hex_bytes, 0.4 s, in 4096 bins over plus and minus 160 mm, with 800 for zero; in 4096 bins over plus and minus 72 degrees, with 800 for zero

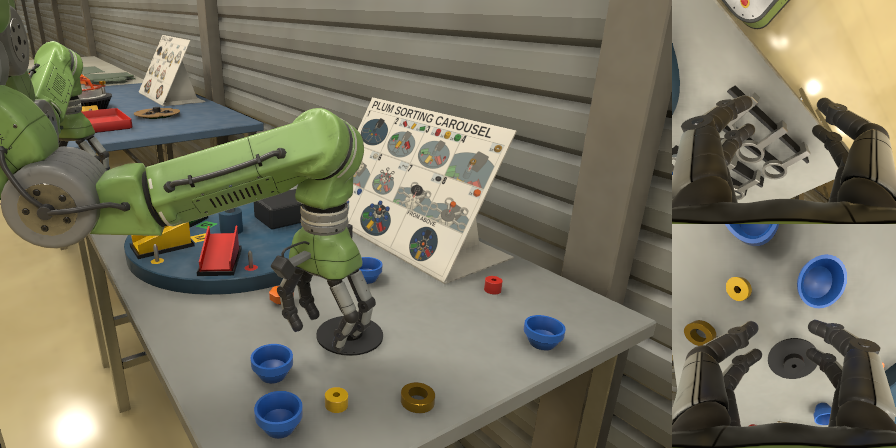R -16 419 642, -1 100 2, -80 -1 60, 55, tips 19 -36 146, 18 35 146, -18 35 146, -18 -36 146. L -598 386 1218, 0 100 0, -99 0 17, 72, tips 18 44 146, 18 -44 147, -18 -44 146, -18 44 147. Base. Camera 489, 0 39 92, 100 0 0

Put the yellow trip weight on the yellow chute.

A3C59386B8047FE8199148008008008008008008008008008008008008047FD7FE8008008006E0800800800800800800800800800800800800800800800
